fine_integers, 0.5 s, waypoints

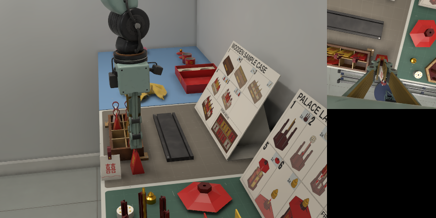R 705 261 100, 0 0 -100, 6 -100 0, 10. Camera 644 -803 651, 12 91 -40, 99 -15 -3
70500,26060,9992,-31384,-921,1,971

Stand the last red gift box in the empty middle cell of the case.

69771,28704,20392,-31382,-628,53,892
